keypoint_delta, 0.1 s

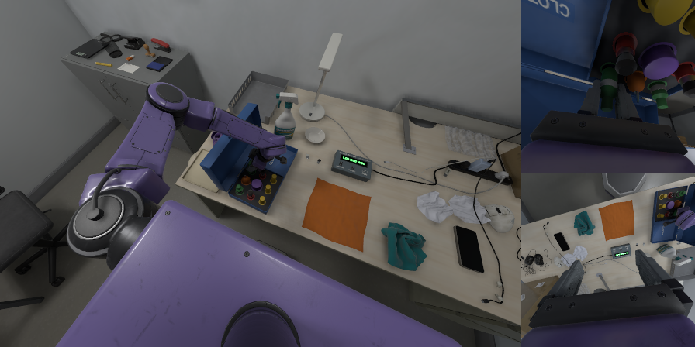R 399 119 167, 0 100 0, -91 0 42, 94. L -42 672 397, -43 89 13, -28 0 -96, 29. Base. Head 25 62. Camera 748, 0 88 47, 100 0 0

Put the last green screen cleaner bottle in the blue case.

R500500500 L500510500501501504499501496
